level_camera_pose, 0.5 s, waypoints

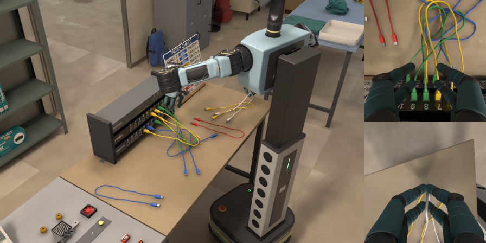R 419 1161 1880, 0 100 0, 65 0 -76, 0, tips 19 -3 131, 19 8 132, -19 5 131, -19 -4 131. L -45 1056 1579, -1 100 0, -54 0 -84, 37, tips 18 28 131, 19 -26 131, -19 -26 131, -19 26 131. Base. Camera 1219, 0 59 81, 100 0 0
R605790720500600500565500424000t500500500i500500500m500500500r500500500 L489764645499600500446500416037t500500500i500500500m500500500r500500500 B500500500

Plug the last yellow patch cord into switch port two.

R604790720500600500565500424000t500532475i500455460m500459461r500541461 L523775662500600500509500400039t500500501i500499500m500498500r500502500
